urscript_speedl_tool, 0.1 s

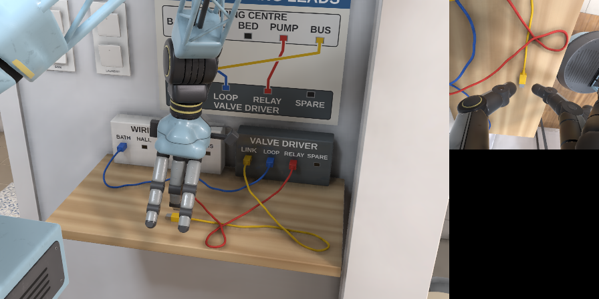R -86 559 936, -9 100 2, -12 1 -99, 27, tips 0 -26 176, 30 124 157, 0 24 178, -30 120 161. Camera 626, 0 44 90, 100 -1 0

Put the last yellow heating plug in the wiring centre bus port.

speedl(in_tool([-0.004, 0.007, 0.014, -0.07, -0.01, -0.09]), a=5)
rq_move(209)
set_thumb([0.000, 0.000, 0.000])
set_index([0.000, 0.000, 0.000])
set_middle([0.000, 0.000, 0.000])
set_ring([0.000, 0.000, 0.000])
